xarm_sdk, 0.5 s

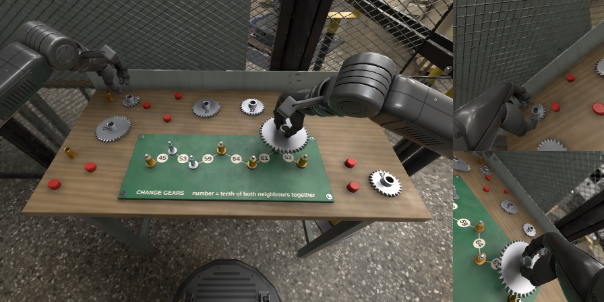R 446 -147 99, 0 0 -100, 95 32 0, 18, tips 16 30 124, 24 62 125, 7 65 126, -10 42 56, -22 41 51. L 630 321 91, 11 -2 -99, -99 8 -11, 26, tips 15 -26 124, 24 -67 125, 6 -68 125, -10 -40 66, -21 -39 60. Base. Head 0 50. Camera 102 0 482, 59 0 -81, 0 -100 0
right.set_servo_cartesian([446.5, -147.2, 99.4, 179.9, 0.3, 108.8])
right.set_gripper_position(163)
right.move_thumb(16.2, 30.2, 123.8)
right.move_index(24.0, 62.5, 125.3)
right.move_middle(7.1, 64.7, 125.6)
right.move_ring(-10.0, 42.4, 55.9)
right.move_little(-22.1, 41.5, 50.6)
left.set_servo_cartesian([629.9, 321.0, 91.3, -173.7, -0.7, -94.8])
left.set_gripper_position(233)
left.move_thumb(15.0, -26.1, 123.9)
left.move_index(24.1, -67.2, 125.3)
left.move_middle(6.2, -67.6, 124.9)
left.move_ring(-9.7, -39.8, 65.8)
left.move_little(-21.1, -38.7, 60.0)
base.move(0.0, 0.0, 0.0)
head.move(-0.1, 50.4)

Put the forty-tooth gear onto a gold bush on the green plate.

right.set_servo_cartesian([402.6, -76.3, 95.5, 180.2, 0.3, 113.5])
right.set_gripper_position(32)
right.move_thumb(19.5, 62.8, 108.9)
right.move_index(20.8, 44.6, 118.5)
right.move_middle(5.2, 46.3, 117.0)
right.move_ring(-10.1, 42.6, 55.7)
right.move_little(-21.8, 41.5, 50.5)
left.set_servo_cartesian([685.7, 413.5, 60.9, -174.8, -0.4, -89.1])
left.set_gripper_position(230)
left.move_thumb(15.0, -25.6, 123.9)
left.move_index(24.1, -67.1, 125.3)
left.move_middle(6.1, -67.7, 124.8)
left.move_ring(-9.8, -39.8, 65.7)
left.move_little(-20.8, -38.6, 60.0)
base.move(-0.1, 0.2, 0.0)
